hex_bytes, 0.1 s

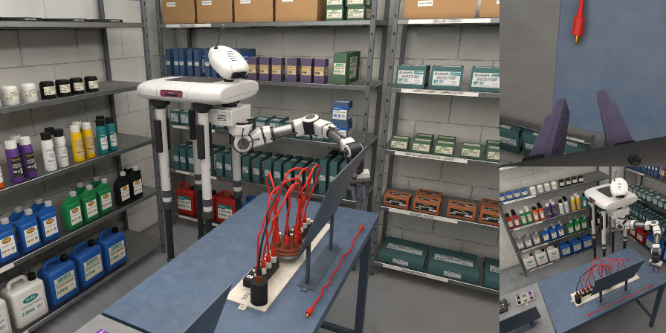R 483 714 1716, 17 98 -3, -98 17 11, 32. Base. Camera 835, 0 31 95, 100 1 0

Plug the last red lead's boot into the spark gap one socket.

8507DA81E7B77AE8C0B58800800800
